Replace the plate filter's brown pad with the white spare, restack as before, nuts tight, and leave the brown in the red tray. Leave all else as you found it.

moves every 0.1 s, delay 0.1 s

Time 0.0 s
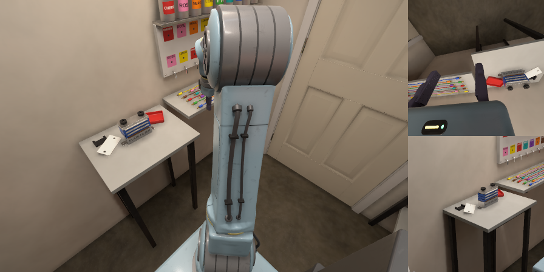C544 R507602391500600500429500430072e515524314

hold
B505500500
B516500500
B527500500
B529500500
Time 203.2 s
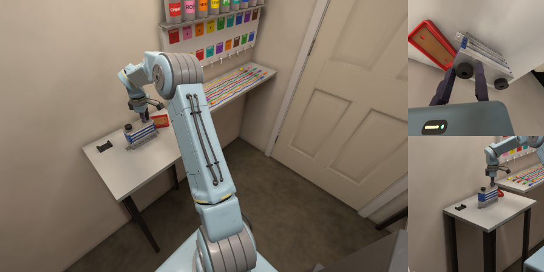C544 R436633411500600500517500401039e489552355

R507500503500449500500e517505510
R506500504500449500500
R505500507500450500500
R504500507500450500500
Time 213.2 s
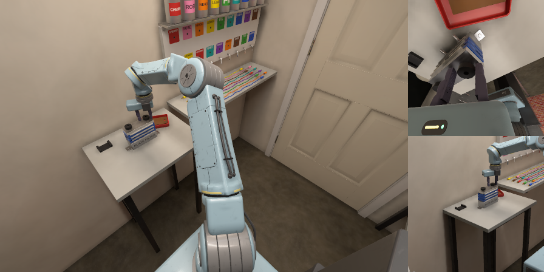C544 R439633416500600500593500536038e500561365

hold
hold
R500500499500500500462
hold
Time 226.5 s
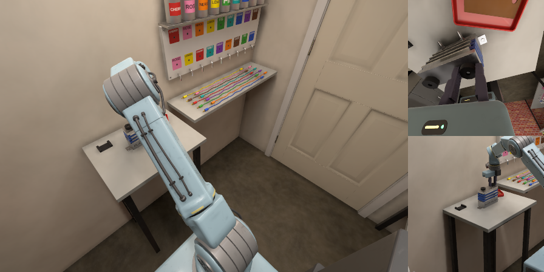C544 R438634417499600500584500554027e462557343

R501500499500502499511
hold
R501500499499501500500
hold
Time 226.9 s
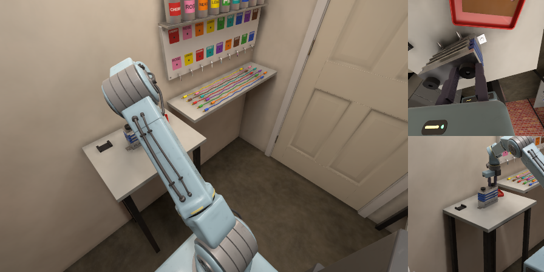C544 R438634417500600501585500553038e462557343

R500500500
R501494501
R503488501500499500500
R504484500500494500500
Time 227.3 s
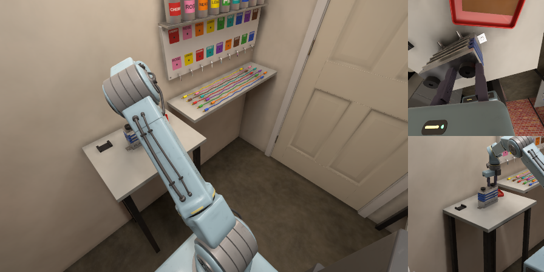C544 R439632417500600500585500553038e463556343

R504484499500487500500
R506487496501472500500
R510492493500456500500
R512495492500449500500
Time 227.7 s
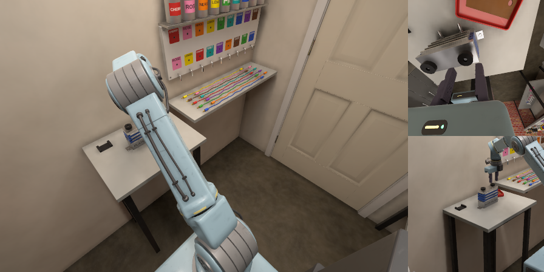C544 R441626416500600500564500577038e468551341

R512496492500448500500
R511496491500448500500
R511496492500448500500
R512496492500447500500
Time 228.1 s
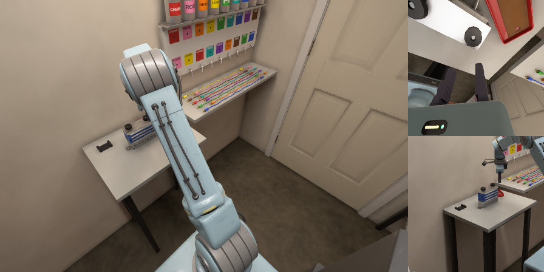C544 R447624412500600500489500599038e478545341

R512496492500449500500e523490500
R512496492500449500500
R512496492500448500500
R511496492500447500500
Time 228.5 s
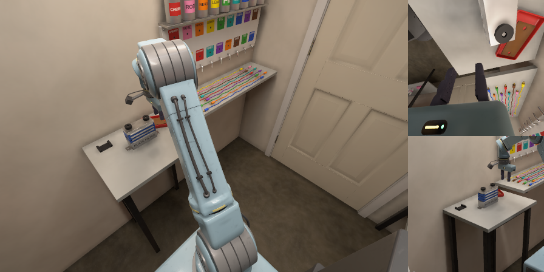C544 R452622409499600500421500562038e487541340

R512496492501448500500
R512496492501449500500
R512496492500448499500
R512496492500448499500
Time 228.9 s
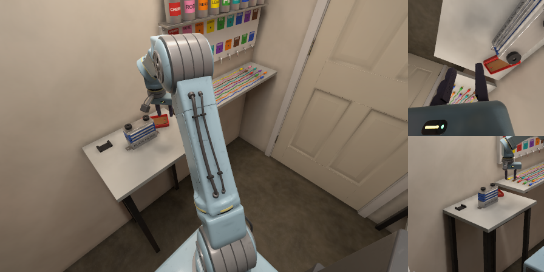C544 R457620405500600500401500487038e495538339

R511496492500449500500
R510496493500455500500
R508498494500465500500
R504499497500480500500
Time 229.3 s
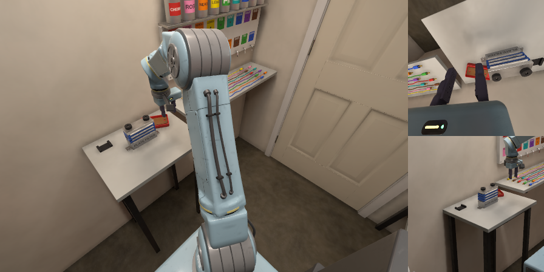C544 R462619402500600500434500425038e501536337

R501499499500493500500
R500500500
hold
hold
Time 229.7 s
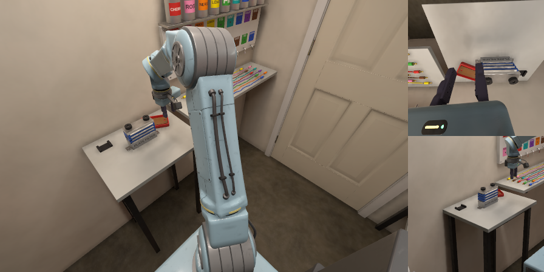C544 R463619401500600500443500418038e502535337

hold
hold
hold
hold
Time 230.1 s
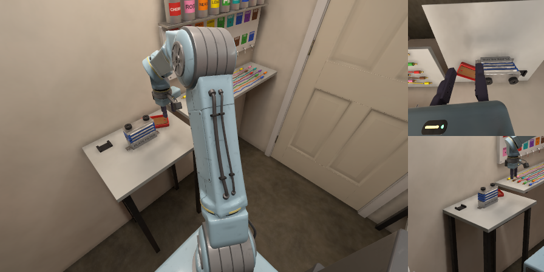C544 R463619401500600500443500418038e502535337

hold
hold
hold
hold
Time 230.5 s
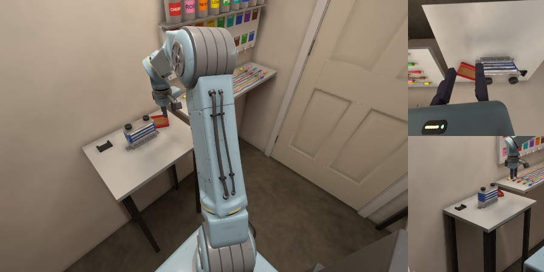C544 R463619401500600500443500418038e502535337

done
